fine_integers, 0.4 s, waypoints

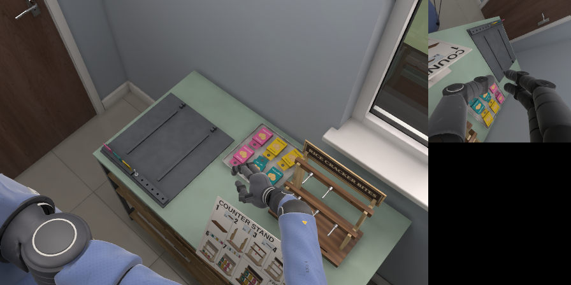R 602 -373 327, 30 74 -60, 59 36 73, 19, tips 0 -21 177, 15 20 178, -15 20 178. Base. Camera 18 -694 1620, 43 31 -85, 52 -85 -4
60246,-37335,32660,-11028,-25757,-13912,1883,0,-2118,17680,1517,2005,17778,-1517,2025,17792,0,0,0

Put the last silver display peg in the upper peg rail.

56751,-23310,29279,-14376,-21147,-16040,1898,0,-2119,17686,1517,1943,17777,-1517,2072,17793,-1,0,0
